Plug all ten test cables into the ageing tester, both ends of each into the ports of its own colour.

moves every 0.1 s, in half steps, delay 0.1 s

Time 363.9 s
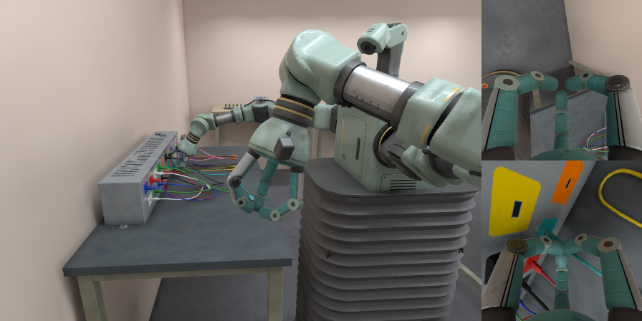C518 R425613576444583500583556499000t500496632i507504632m493504632e527549575 L509558353465593485415462463013t500514632i512493632m488493633e580528320

R523494507
Rm525486474
hold
hold
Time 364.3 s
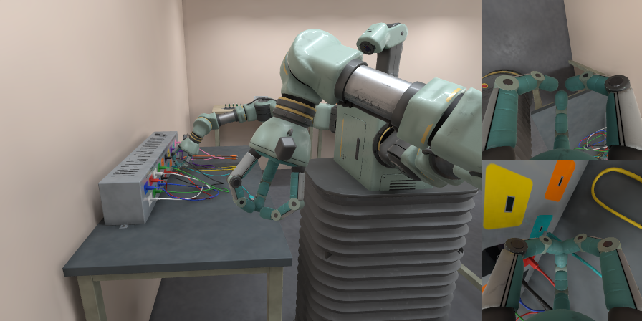C518 R428612577444583500583556499000t500496632i507504632m493503632e530548578 L509558353465593485415462464013t500514632i512493632m488493633e580528320

hold
hold
R508496499
R529496502
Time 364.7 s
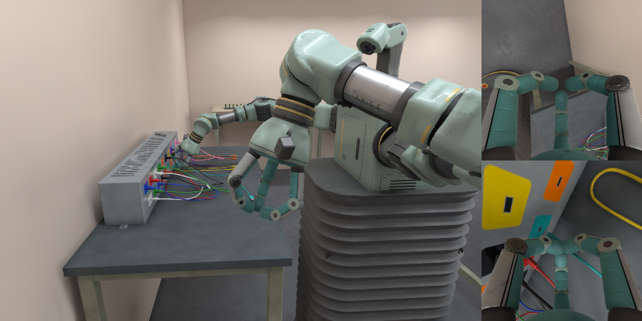C518 R428612577444583500583556499000t500496632i507504632m493503633e530548578 L509558353465593485415462464013t500514632i512493632m488493633e580528320

R556498508
R580502523501496496500
R592510534501494492500
R573528532500490488500
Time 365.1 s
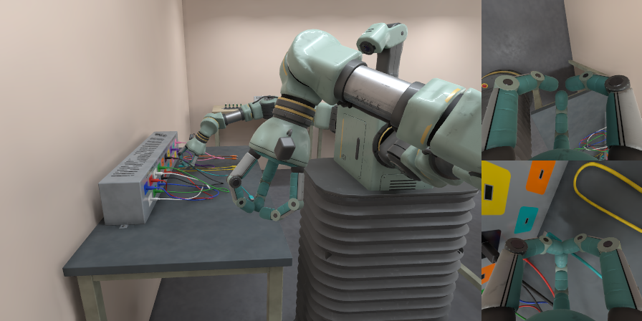C518 R439613580446584499584554501000t500496632i507504632m493503633e540547587 L509558353465593485415462464013t500514632i512493632m488493633e580528320

R546550524500490488500
R520556511501492490500
R507548505
R504528499
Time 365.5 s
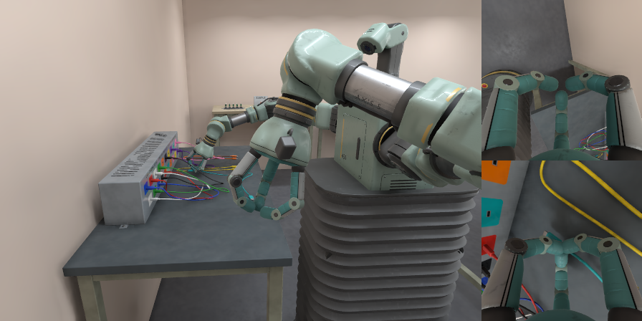C518 R445622583451587497587549505000t500496632i507504632m493503633e542550588 L509558353465593485415462464013t500514632i512493632m488493633e580528320

hold
hold
hold
hold
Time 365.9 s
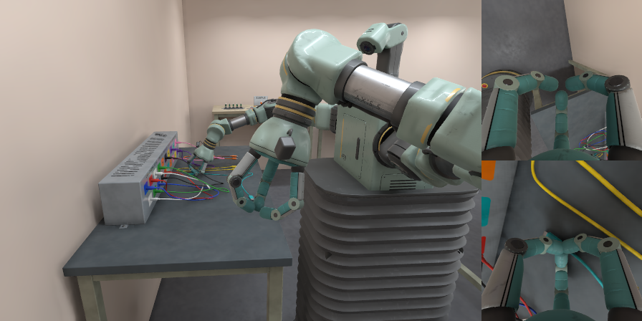C518 R445623583451587497587549505000t500496632i507504632m493503633e541551588 L509558353465593485415462464013t500514632i512493632m488493633e580528320

hold
Rt500514486i478487477m523487477
Rt500504493i489493488m512494488
Rt500492500i502501498m498502498
Rt500489501i508505500m493506500
Ri509507501m492507501
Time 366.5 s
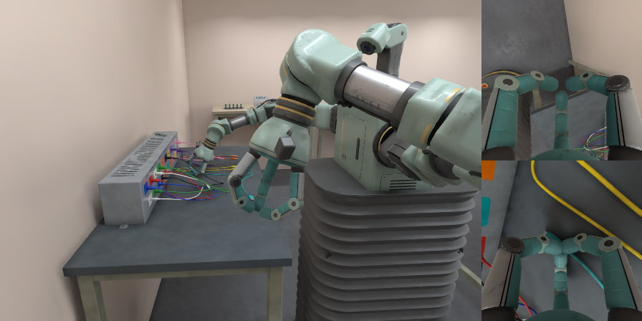C518 R445623583451587497587549505001t500492630i507503631m492503631e541551588 L509558353465593485415462464013t500514632i512493632m488493633e580528320

Ri507505502
Ri503502501m497502501
hold
R502496500
hold
R502490500t500502499i498499499m502499499
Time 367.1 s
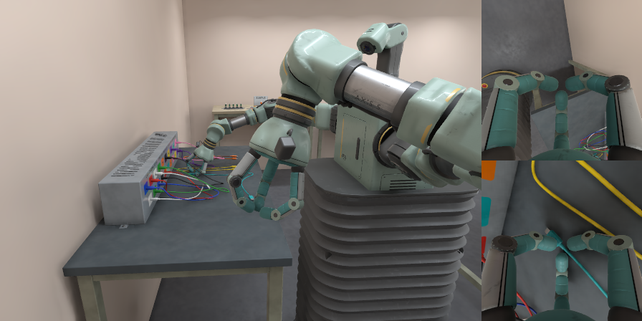C518 R445623583451587497587549505017t500484633i515508632m485509632e541551588 L509558353465593485415462464013t500514632i512493632m488493633e580528320

R502480500t500507496i492496495m507495495
R505472495t500511493i486492490m514492490
R511466490t500501499i498499499m502499499
R514464486t500496503i504502504m496502504
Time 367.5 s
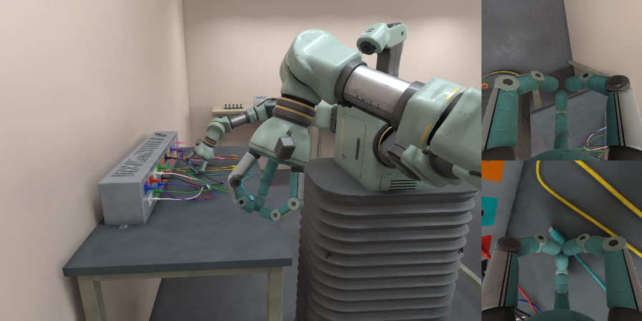C518 R445620582451587497587549505001t500491628i507504628m492503627e542549589 L509558353465593485415462464013t500514632i512493632m488493633e580528320

R512466488
R509474493
hold
R504494497500498500500
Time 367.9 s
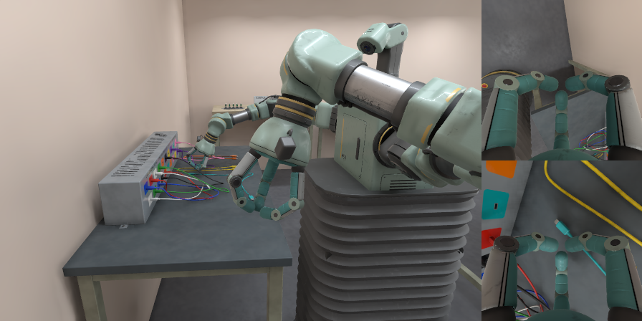C518 R447616581451587497587549505012t500486632i512507632m488507632e544547590 L509558353465593485415462464013t500514632i512493632m488493633e580528320

hold
hold
hold
R495508505500508500500
R487520508500514500500
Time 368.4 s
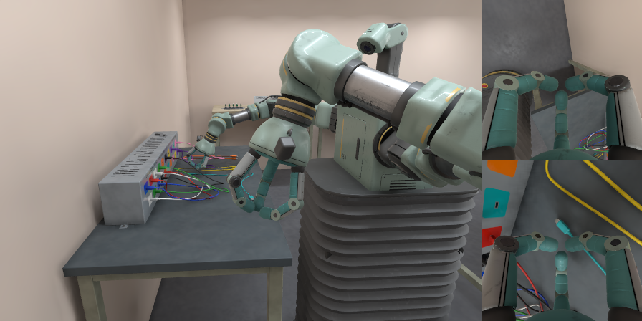C518 R447616581451587497587549505012t500486632i512507632m488507632e544547590 L509558353465593485415462464013t500514632i512493632m488493633e580528320

R485532510500518500500
R489536508500518500500
R495530505
R498524502t500504500i497498500m503498500
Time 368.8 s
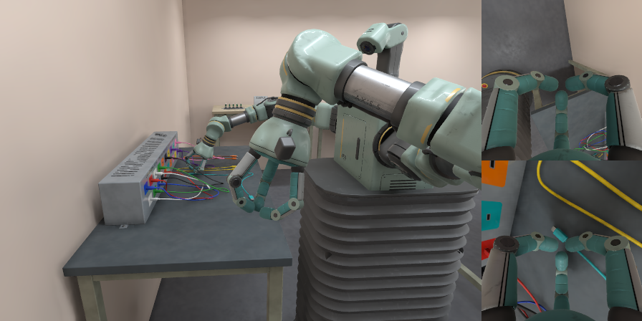C518 R444621582451587502587549496012t500486632i512507632m488507632e541550587 L509558353465593485415462464013t500514632i512493632m488493633e580528320

R502516502t500505500i496498500m504498500
R504510499
R504506499t500504500i496498500m504498500
R506506499500502500500t500504500i496498500m504498500
